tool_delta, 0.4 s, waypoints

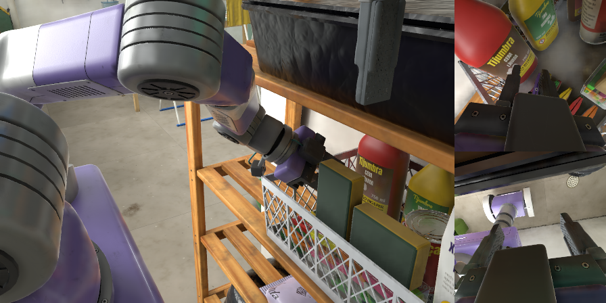R 134 91 251, 0 100 0, 46 0 -89, 94. L 193 366 609, 82 57 -5, -40 51 -76, 32. Camera 1313, -2 43 90, 100 4 0

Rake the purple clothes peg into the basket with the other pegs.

R500500500 L525517434482521461500
